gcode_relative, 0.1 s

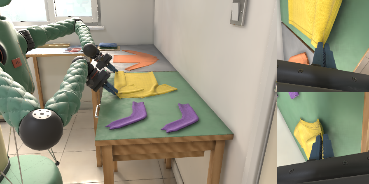R 638 -130 805, 74 1 -67, -67 -1 -74, 5. L 635 258 805, 74 1 -67, -67 -1 -74, 3. Base. Camera 670 -1247 1220, 7 93 -35, 100 -8 0

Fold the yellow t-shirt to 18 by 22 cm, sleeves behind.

T1 G91 G1 X-2.2 Y0.0 Z-0.3 A0.1 B0.3 C0.0 S1.9
T2 G91 G1 X-1.9 Y0.7 Z-0.4 A-0.2 B0.4 C0.0 S0.7
